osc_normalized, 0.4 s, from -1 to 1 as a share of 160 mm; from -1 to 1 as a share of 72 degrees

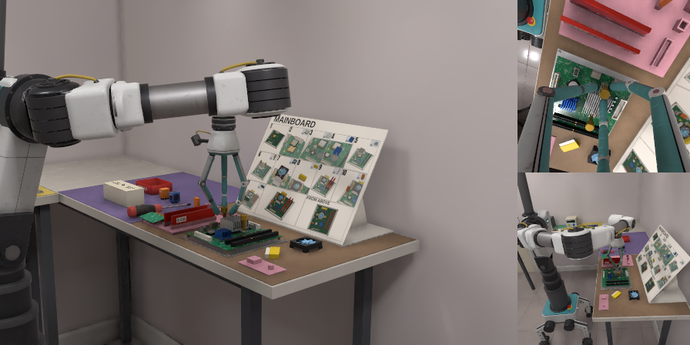R 527 -128 60, 0 0 -100, 98 -20 0, 26, tips 0 -19 199, 17 9 200, -17 9 200. Base. Camera -540 -1380 510, 67 71 -21, 73 -69 0

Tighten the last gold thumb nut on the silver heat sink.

[0.000, 0.001, 0.002, 0.001, 0.000, 0.528, 0.85, 0.000, 0.040, 0.004, -0.037, -0.018, 0.000, 0.041, -0.018, 0.000, 0.000, 0.000, 0.000]
